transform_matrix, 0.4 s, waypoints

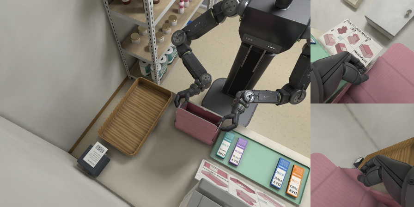R 605 -207 168, 95 29 -13, 29 -96 0, 0, tips 13 36 103, 17 47 104, 4 47 104, -10 47 102, -23 46 92. L 597 9 168, 75 -64 -16, -65 -76 0, 9, tips 13 -28 104, 17 -50 105, 4 -49 105, -11 -47 102, -23 -44 92. Base. Camera 1036 -6 1162, -34 -29 -89, -53 85 -7
right matrix: 0.122 0.288 0.950 0.605 0.042 -0.957 0.285 -0.207 0.992 0.005 -0.129 0.168; gripper: 0.000; thumb: 0.013 0.036 0.103; index: 0.017 0.047 0.104; middle: 0.004 0.047 0.104; ring: -0.010 0.047 0.102; little: -0.023 0.046 0.092
left matrix: 0.119 -0.653 0.748 0.597 -0.106 -0.758 -0.644 0.009 0.987 -0.003 -0.159 0.168; gripper: 0.009; thumb: 0.013 -0.028 0.104; index: 0.017 -0.050 0.105; middle: 0.004 -0.049 0.105; ring: -0.011 -0.047 0.102; little: -0.023 -0.044 0.092
base: 0.000 0.000 0.000

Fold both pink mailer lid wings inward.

right matrix: 0.104 0.045 0.994 0.603 0.002 -0.999 0.045 -0.202 0.995 -0.003 -0.104 0.165; thumb: 0.013 0.047 0.099; index: 0.017 0.040 0.101; middle: 0.004 0.043 0.102; ring: -0.011 0.045 0.101; little: -0.023 0.047 0.092
left matrix: 0.084 -0.840 0.536 0.586 -0.136 -0.542 -0.829 0.001 0.987 -0.003 -0.160 0.167; gripper: 0.032; thumb: 0.013 -0.020 0.104; index: 0.017 -0.063 0.104; middle: 0.003 -0.064 0.104; ring: -0.011 -0.059 0.102; little: -0.023 -0.060 0.092
